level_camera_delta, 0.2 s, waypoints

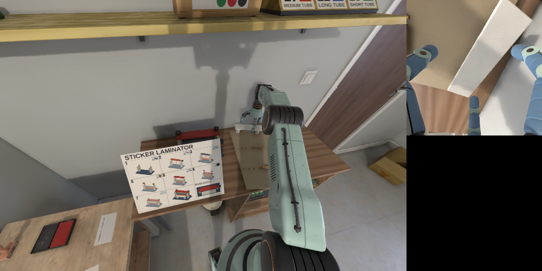R 324 616 695, 0 100 5, 6 -5 100, 112, tips 0 -63 147, 56 32 147, -56 32 147. Base. Camera 715, 0 72 69, 100 0 0

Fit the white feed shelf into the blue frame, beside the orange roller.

R499507504499500500501t500500500i500500500m499500500 B500500500
